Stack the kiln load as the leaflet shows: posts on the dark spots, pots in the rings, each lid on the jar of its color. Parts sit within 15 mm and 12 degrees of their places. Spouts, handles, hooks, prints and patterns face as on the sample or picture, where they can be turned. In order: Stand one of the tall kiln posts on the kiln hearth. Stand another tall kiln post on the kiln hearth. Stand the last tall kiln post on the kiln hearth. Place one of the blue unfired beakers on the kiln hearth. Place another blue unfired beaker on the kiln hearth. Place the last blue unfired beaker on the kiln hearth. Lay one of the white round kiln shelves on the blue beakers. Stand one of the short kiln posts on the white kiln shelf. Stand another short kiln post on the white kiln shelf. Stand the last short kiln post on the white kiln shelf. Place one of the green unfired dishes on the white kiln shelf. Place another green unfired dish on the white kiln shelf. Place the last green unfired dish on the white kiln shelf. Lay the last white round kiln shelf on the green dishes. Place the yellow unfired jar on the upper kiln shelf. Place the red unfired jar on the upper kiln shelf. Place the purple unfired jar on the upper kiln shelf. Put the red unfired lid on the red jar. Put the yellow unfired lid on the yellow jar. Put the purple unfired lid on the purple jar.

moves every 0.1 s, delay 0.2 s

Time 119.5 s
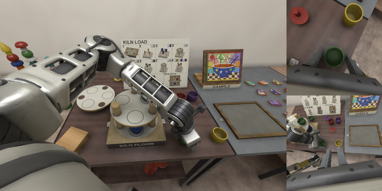C542 R584553286480577561595501531020e622523186 L548614307537592511530499405074e470536335 E532543

hold
hold
L500500500500500500495
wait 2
L498494501
L495486502e495488502
L490474504e489479501
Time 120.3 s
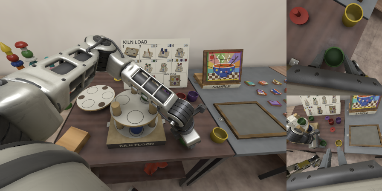C542 R584553286480577561595501531020e622523186 L548614307537592511530499405057e469535335 E532542

L486463506500499500500
L483456508500498500500
L481453508500498501500
L481451508500497501500
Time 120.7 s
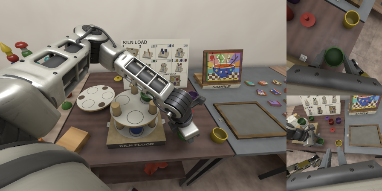C542 R584553286480577561595501531020e622523186 L543601310537592512531499405057e461525336 E532542

L481451509500496500500e471472493
L480452510500497500500
L478454510500497501500
L473460512500497501500
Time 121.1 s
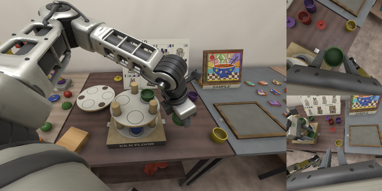C542 R584553286479577561595501531020e622523186 L534579313536592513536500407057e447513333 E532543

L467468515500497500500
L460479519500496500500
L455490521500496501500
L453501521500497501500
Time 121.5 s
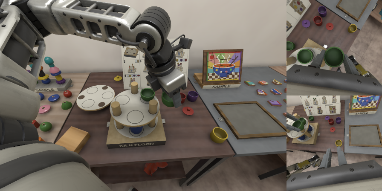C542 R584552286479577561595501531020e622523186 L521563319536592515540500408057e429512328 E532543

L452509521500497500500
L453514521500496500500
L454516521
L458519519501498501500
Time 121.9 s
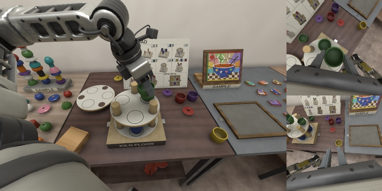C542 R584552286479577561595501531020e622523186 L500564329535592517544499410057e407523318 E532543

L464520516
L477517511
L488513506
L495508503
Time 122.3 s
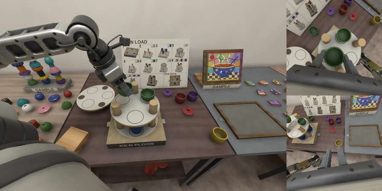C542 R584552286479577561595501531020e622523186 L484572337534592518547500412057e396532306 E532543

hold
hold
hold
L500505500
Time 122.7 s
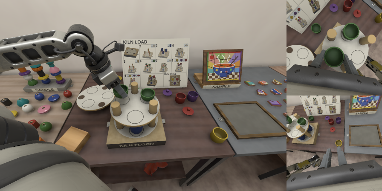C542 R584552286480577561595501531020e622523186 L481575338534592518547500412057e395532305 E532543

L500511500499500500500
L500513500
L501511500499500499500
L500508499
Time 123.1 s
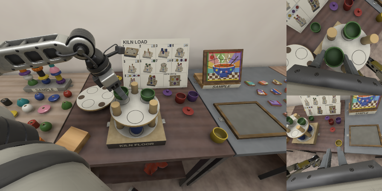C542 R584552286480577561595501531020e622523186 L482579338534593517547500412057e395532305 E532543

L500505500
hold
hold
hold
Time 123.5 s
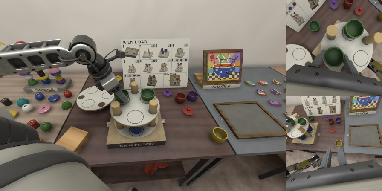C542 R584552286480577561595501531020e622523186 L482581338534592517547499412057e395533304 E532543

L500500500500500500518
hold
hold
hold
hold
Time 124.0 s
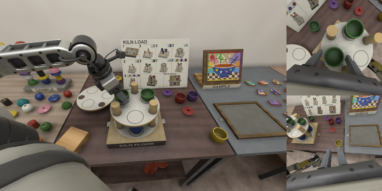C542 R584552286480577561595501531020e622523186 L482581338534592517547499412075e395533304 E532543

hold
L499494499
L498486500
L500479506
L502475515500499501500
L507477528498498503500
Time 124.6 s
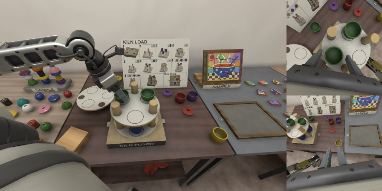C542 R584552286480577561595501531020e622523186 L481576339534592517547499412075e395532305 E532543

L511483539497497505500e526480529
L513491545497496506500e532477531
L513497546497495506500
L513507543497495505500
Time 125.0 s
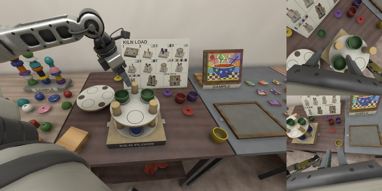C542 R584553286480577561595501531020e622523186 L485568354527595515551499414075e405525316 E532542

L512516539497496505500
L510525533497496506500
L508533527498496506500
L505543520498496505500
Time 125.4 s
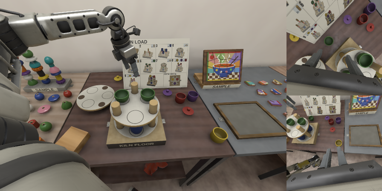C542 R584552286480577561595501531020e622523186 L491574371518598511556499417075e420521326 E532543

L502549514498496505500e521510511
L502549509498497503500e518511509
L502543506499498501500
L501531504
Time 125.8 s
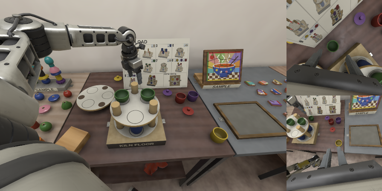C542 R584552286480577561595501531020e622523186 L493593378511599508561500420075e430525331 E532543

L500518503
L500508501
L500503500
hold
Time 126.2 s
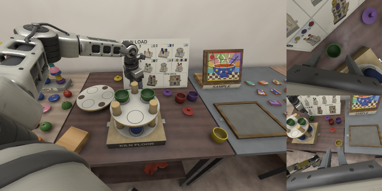C542 R584552286480577561595501531020e622523186 L493603379511599508561500421075e432529332 E532543

hold
L500506500
L501513501500500501500
L501518501
L501520500
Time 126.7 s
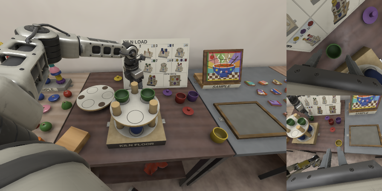C542 R584552286480577561595501531020e622523186 L493605379511599508561500421075e433530333 E532542

L500517501
L500513500
L501508500
L500504500
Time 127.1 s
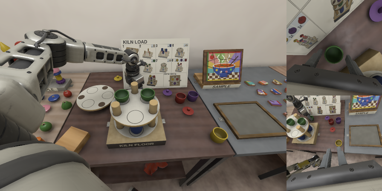C542 R584552286480577561595501531020e622523186 L494613380510599508561500421075e435533333 E532543

L500501501
hold
hold
hold
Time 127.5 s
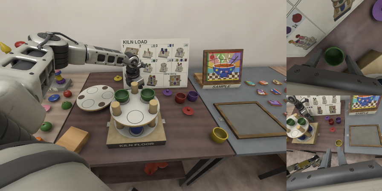C542 R584552286480577561595501531020e622523186 L494614380510599508561500421075e436533334 E532543

L500500500500501500479
hold
hold
L500500500500499500494
hold
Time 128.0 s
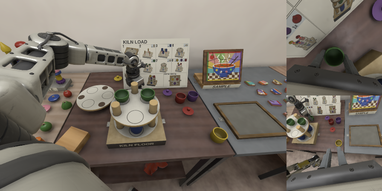C542 R584552286480577561595501531020e622523186 L494614380510599508561500420057e436533334 E532543

L500500499500500500500
hold
L500500500
hold
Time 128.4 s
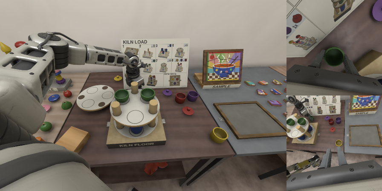C542 R584552286480577561595501531020e622523186 L494614380510599508561500421057e436533333 E532543

L500497500
L500491498
L500479496
L500467493
L500457491
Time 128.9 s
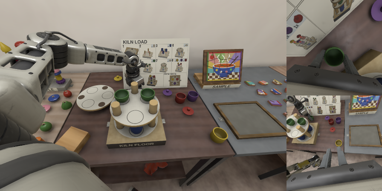C542 R584552286480577561595501531020e622523186 L494611379510599508561500421057e434531333 E532543

L500452490e490479495
L501450489
L501449488
L500450486
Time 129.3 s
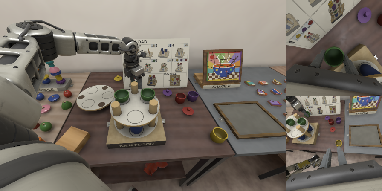C542 R584552286480577561595501531020e622523186 L494592375510599508561501421057e429523331 E532543

L500452482
L501458475
L501468467
L501479460
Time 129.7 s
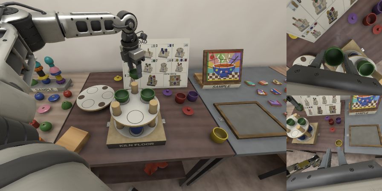C542 R584552286480577561595501531020e622523186 L494570368510599509561501421057e425517328 E532543

L502489454e488494492
L502498449
L502504448
L502509449
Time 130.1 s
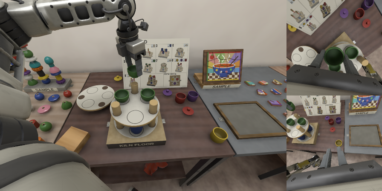C542 R584552286480577561595501531020e622523186 L494563349510599509561501421057e419515324 E532543

L502513449
L501517452
L501520458e501500501
L501520469e503499502
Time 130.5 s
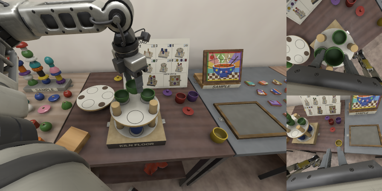C542 R584553286480577561595501531020e622523186 L495567327510599509561501421057e417516323 E532543

L501517482
L501511492
hold
L500501500
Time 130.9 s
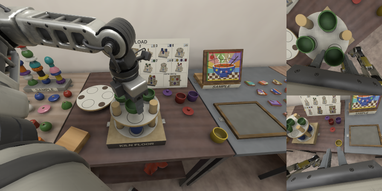C542 R584552286480577561595501531020e622523186 L495575315510599508561501421057e419516324 E532542

L500500500
hold
L500503500
L501508500
L501512501
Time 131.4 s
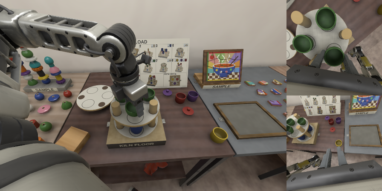C542 R584552286480577561595501531020e622523186 L495575315510599508561500421057e419516325 E532543

L500512501
L500510500
L500506500
L500503500
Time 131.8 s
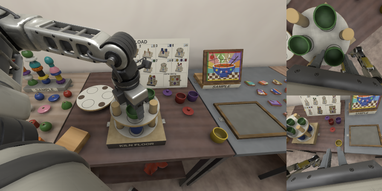C542 R584552286480577561595501531020e622523186 L495580315510599508561500421057e420518325 E532543

hold
hold
hold
L500500500500500499518
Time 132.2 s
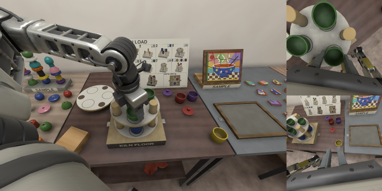C542 R584552286480577561595501531020e622523186 L495581315510599508561500421057e420519325 E532543

hold
hold
hold
hold
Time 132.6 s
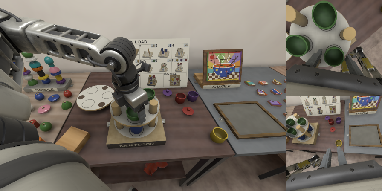C542 R584552286480577561595501531020e622523186 L495581315511599508561500421075e419519325 E532543

hold
L499494501
L498485501
L493473502500498499500
L487464503499495498500
L478464506499491495500
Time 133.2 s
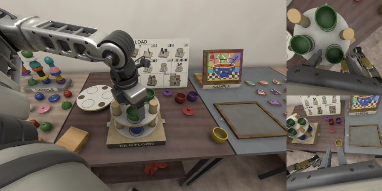C542 R584552286480577561595501531020e622523186 L494575316511599508562500422075e416518323 E532543

L472470508499487492500
L470480508499485491500
L471488509498484491500
L472494509498484491500
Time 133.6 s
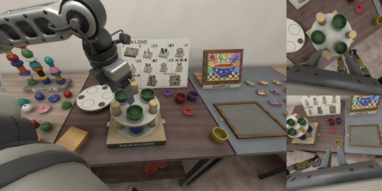C542 R584552286479577561595501531020e622523186 L483562319521597510574491434075e401524312 E532543

L472496509499484491500
L472499509499484491500
L472501510499485491500e485534465
L472504510499485491500e490534465
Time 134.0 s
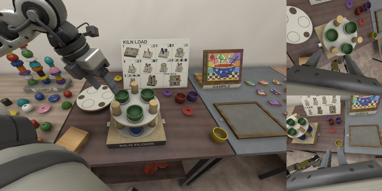C542 R584552286479577561595501531020e622523186 L470560323532594514586477454075e390538296 E532543

L473506510498484491500e493531465
L473508510498484491500e496528465
L474510511499484491500
L475512511499484491500
